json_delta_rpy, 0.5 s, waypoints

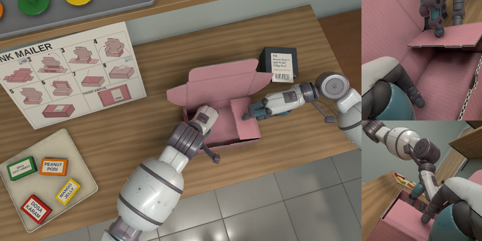R 814 -110 86, 5 51 -86, 10 85 51, 30, tips 21 24 153, 21 94 155, 9 55 93. L 841 55 24, 1 0 -100, -72 70 -1, 15, tips 21 -33 153, 23 -82 155, 9 -54 93. Camera 619 224 1007, 26 -10 -96, -29 -96 2

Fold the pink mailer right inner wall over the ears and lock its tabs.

{"right": {"position": {"x": 3.4, "y": 8.1, "z": -12.6}, "rotation": {"roll": -20.0, "pitch": 2.2, "yaw": -0.3}, "grip": 0.26, "thumb": {"thumb_x": 0.0, "thumb_y": -0.2, "thumb_z": 0.0}, "index": {"index_x": -0.1, "index_y": -0.3, "index_z": 0.2}, "middle": {"middle_x": -0.5, "middle_y": 0.0, "middle_z": 0.1}}, "left": {"position": {"x": -0.6, "y": 2.0, "z": -13.4}, "rotation": {"roll": 0.2, "pitch": 0.3, "yaw": 0.0}, "grip": 0.06, "thumb": {"thumb_x": 1.3, "thumb_y": -4.5, "thumb_z": 0.0}, "index": {"index_x": 1.0, "index_y": 6.0, "index_z": -1.0}, "middle": {"middle_x": -0.3, "middle_y": -0.2, "middle_z": -0.4}}}
